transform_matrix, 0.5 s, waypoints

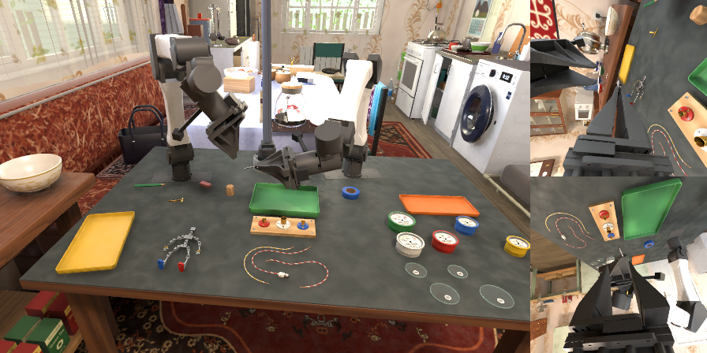R 324 -107 211, 3 64 -77, -99 11 5, 34. L 321 -43 170, -2 -97 -23, -4 23 -97, 4. Camera 1042 -73 527, -88 6 -47, 6 100 1
right matrix: -0.111 -0.993 0.032 0.324 -0.763 0.106 0.637 -0.107 -0.636 0.046 -0.770 0.211; gripper: 0.034
left matrix: -0.999 -0.041 -0.019 0.321 0.009 0.227 -0.974 -0.043 0.045 -0.973 -0.226 0.170; gripper: 0.004

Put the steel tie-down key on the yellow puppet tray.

right matrix: -0.073 -0.997 -0.002 0.325 -0.767 0.055 0.639 -0.097 -0.637 0.048 -0.769 0.207
left matrix: -0.999 -0.045 -0.020 0.320 0.009 0.229 -0.973 -0.043 0.049 -0.972 -0.228 0.169; gripper: 0.002
